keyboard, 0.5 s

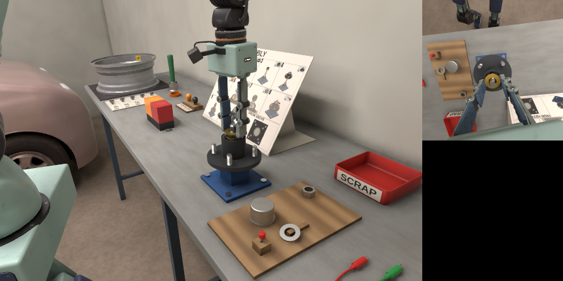R 36 257 631, 0 100 0, -62 0 78, 39. Camera 415, -3 42 91, 100 6 0

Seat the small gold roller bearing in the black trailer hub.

> f6 x4
